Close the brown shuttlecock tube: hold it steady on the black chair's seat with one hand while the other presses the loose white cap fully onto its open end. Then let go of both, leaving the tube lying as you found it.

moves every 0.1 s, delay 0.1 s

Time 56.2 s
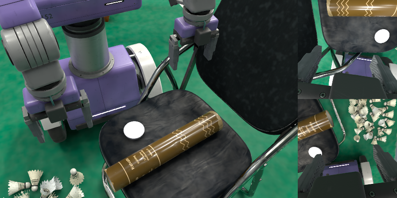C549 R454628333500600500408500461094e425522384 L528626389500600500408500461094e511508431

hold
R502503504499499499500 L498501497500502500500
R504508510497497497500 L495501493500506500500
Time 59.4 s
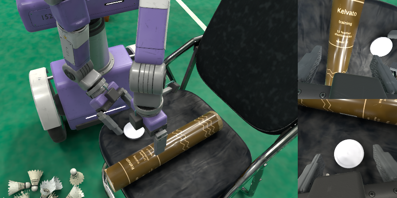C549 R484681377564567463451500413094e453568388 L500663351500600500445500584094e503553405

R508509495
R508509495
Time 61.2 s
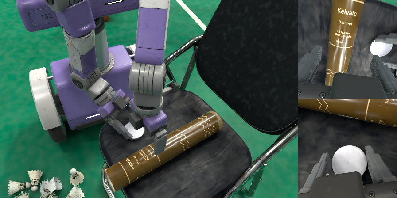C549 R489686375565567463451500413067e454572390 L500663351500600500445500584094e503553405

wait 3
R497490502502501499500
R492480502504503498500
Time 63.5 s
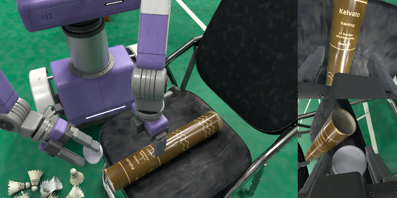C549 R457675341578561486437577485067e401567368 L501668349500600500445500584083e503560405

R490502483514509493500 L503533495
R494503484515509493500 L502533498
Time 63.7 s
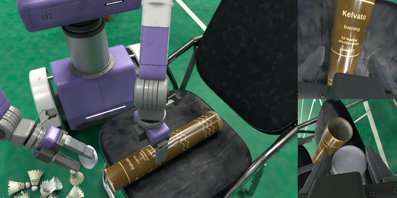C549 R455675337580558487441581497067e399570368 L502675348500600501445499584083e502568405

R499506479515509493500 L501528499
R504510475514509494500 L500522500
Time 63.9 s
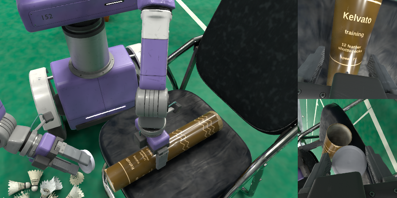C549 R454676333582556488445583510067e400574368 L502682348500600501445499584083e501575405

R509513476514509494500 L500516500
R513513479514509493500 L500510500499500500460
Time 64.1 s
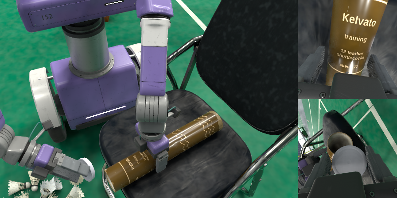C549 R456679328584553489450584522067e402582370 L502685348500600500445500584083e500579406

R515512483514509493500 L500505500499500500460
R515510486514509494500 L500501500500500500460
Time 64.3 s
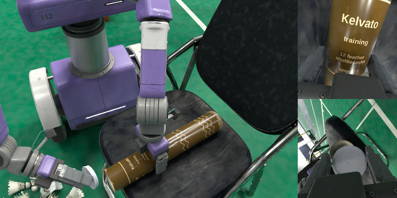C549 R460681324586550489456583534067e404590372 L502687348500600500445500584083e500580406

R515509490512508495500
R515508494509506496500 L500500499500500500460
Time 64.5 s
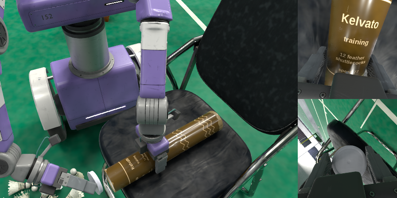C549 R463683322587548489461581544067e406597376 L502687348500600500445500584069e500580406

R513505499506504497500 L500500500500500500490
R509502503504503498500 L500500500500500500490
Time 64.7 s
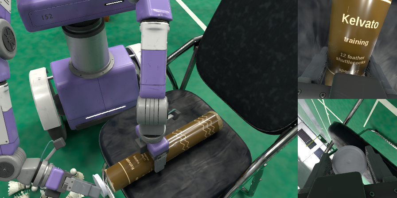C549 R466685322588547489464579549067e407601378 L502687348500600500445500584068e499580406

R505500503 L500500500500500500490
hold
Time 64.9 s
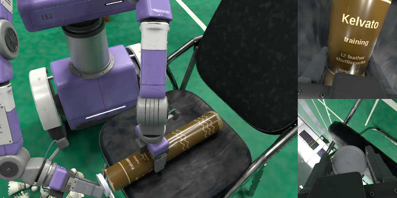C549 R467685322588546488466579551067e407601377 L502687348500600500445500584068e499581406

hold
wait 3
R502500500
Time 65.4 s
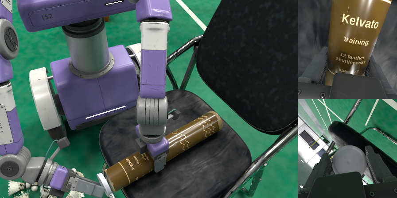C549 R467685323588546488465579551067e407601377 L502687348500600500445500584068e499580406

R503500501
R504501502
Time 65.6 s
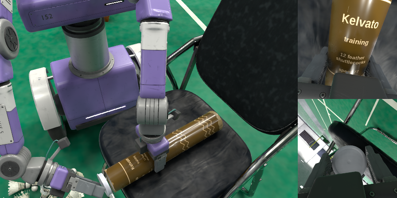C549 R468685323588546488465579551067e408600377 L502687348500600500445500584068e499580406

R504500503
R505500503
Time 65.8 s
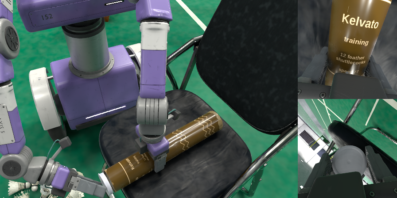C549 R468685323588546488466579551067e408600377 L502687348500600500445500584068e499580406

R505500503
R505500504
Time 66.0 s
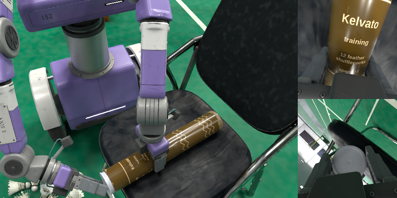C549 R469685324588546488465579551067e409599377 L502687348500600500445500584068e499580406

R505499503 L499501500
R505500504 L498501499
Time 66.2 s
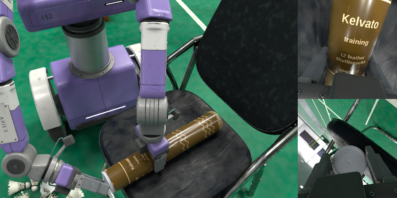C549 R471685325588546488466579551067e409598377 L502687348500600500445500584068e499581406

R504500504501499499500 L496501498
R505500506 L494502497499500501500
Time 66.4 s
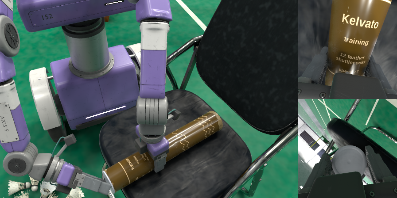C549 R471685325588546488466579551067e409598376 L502687348500600500445500584068e499581406

R506500507500498500500 L493502495499501501500
R507500508500497500500 L491503494
